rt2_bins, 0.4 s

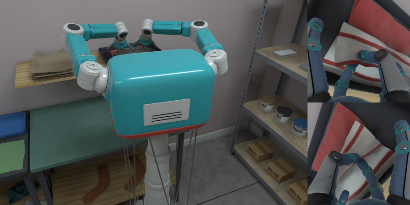R 634 -72 1233, 61 -1 -79, -78 12 -61, 0, tips 0 -7 120, 75 0 122, 0 5 119, -76 0 122. L 617 86 1234, 62 -2 -79, 78 -12 61, 0, tips 0 7 121, 75 0 122, 0 -5 120, -85 0 118. Base. Camera -930 257 1858, 81 -20 -55, -24 -97 0

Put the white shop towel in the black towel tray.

0 111 128 119 118 136 124 255 128 128 128 128 128 128 128 128 128 128 128 128 113 128 119 117 135 124 255 128 128 128 128 128 128 128 128 128 128 128 128 128 128 128
